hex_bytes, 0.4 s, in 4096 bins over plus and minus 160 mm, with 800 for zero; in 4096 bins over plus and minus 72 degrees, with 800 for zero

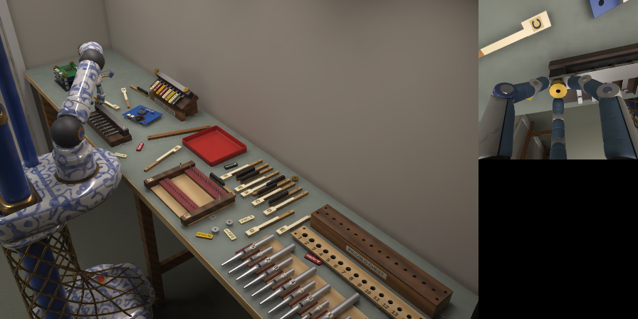R -694 1066 2057, 1 100 1, -8 1 -100, 32, tips 0 -24 146, 21 12 146, -21 12 146. Base. Camera 1153, -1 57 82, 100 2 0

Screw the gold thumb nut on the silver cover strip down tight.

8018077F87F87F9808CDE80081C8007D97EB80181A7EB801800800800
